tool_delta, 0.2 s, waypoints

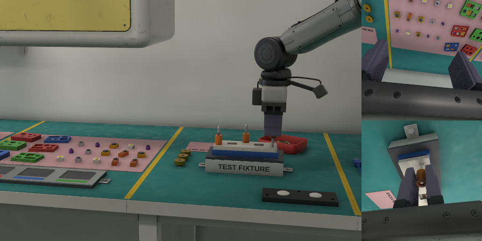R 209 269 1086, 0 100 0, -18 0 -98, 15. L -195 74 1160, 0 100 0, -98 0 18, 94. Base. Camera 369, 0 22 97, 100 0 0

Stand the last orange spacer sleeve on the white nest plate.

R500500502500500500485 L500500500
